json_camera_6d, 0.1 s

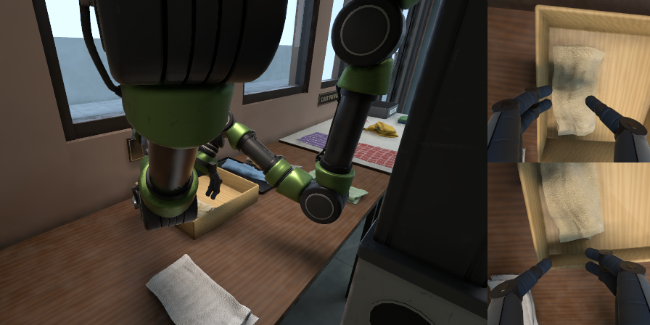R -125 106 821, -9 89 45, 66 -29 70, 49, tips 0 -34 145, 12 32 146, -12 32 146. L -250 58 916, -9 89 45, 67 -28 69, 49, tips 0 34 145, 12 -33 147, -12 -33 146. Base. Camera 546, 4 -91 -41
{"right": {"position": [-0.125, 0.106, 0.821], "rotation": [-0.748, -0.355, 0.561, 0.659, -0.286, 0.696], "gripper": 0.049, "thumb": [0.000, -0.034, 0.145], "index": [0.012, 0.032, 0.146], "middle": [-0.012, 0.032, 0.146]}, "left": {"position": [-0.250, 0.058, 0.916], "rotation": [-0.741, -0.360, 0.567, 0.666, -0.283, 0.690], "gripper": 0.049, "thumb": [0.000, 0.034, 0.145], "index": [0.012, -0.033, 0.147], "middle": [-0.012, -0.033, 0.146]}, "base": [0.000, 0.000, 0.000]}

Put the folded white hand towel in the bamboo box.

{"right": {"position": [-0.119, 0.124, 0.773], "rotation": [-0.742, -0.357, 0.568, 0.665, -0.279, 0.693], "gripper": 0.050, "thumb": [0.000, -0.035, 0.145], "index": [0.012, 0.033, 0.146], "middle": [-0.012, 0.033, 0.146]}, "left": {"position": [-0.242, 0.075, 0.869], "rotation": [-0.741, -0.357, 0.569, 0.666, -0.281, 0.691], "gripper": 0.050, "thumb": [0.000, 0.034, 0.146], "index": [0.012, -0.032, 0.146], "middle": [-0.012, -0.033, 0.146]}, "base": [0.000, 0.000, 0.000]}
